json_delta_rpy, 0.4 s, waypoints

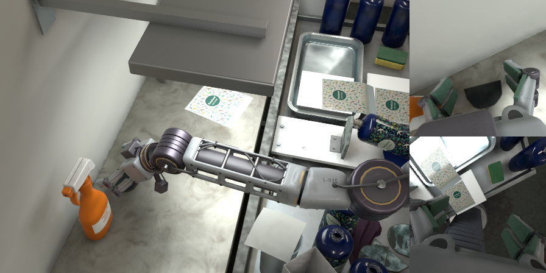R 508 4 296, 0 0 -100, 0 -100 0, 112. L 601 946 133, 60 41 -69, 56 -83 0, 106. Camera -78 1088 1032, 56 -32 -76, -51 -86 -1

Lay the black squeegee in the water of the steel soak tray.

{"right": {"position": {"x": 0.2, "y": 0.2, "z": -0.3}}, "left": {"position": {"x": -1.2, "y": -2.2, "z": 2.6}}}
